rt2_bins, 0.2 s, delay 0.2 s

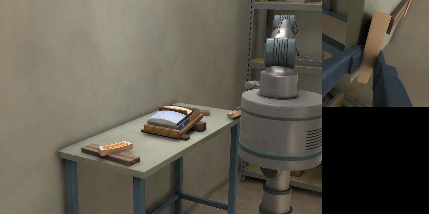R 513 -318 41, 92 16 -37, 35 13 93, 23. Camera -1168 1606 704, 75 -61 -25, -63 -77 1

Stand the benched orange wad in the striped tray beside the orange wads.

0 131 142 145 138 150 118 255
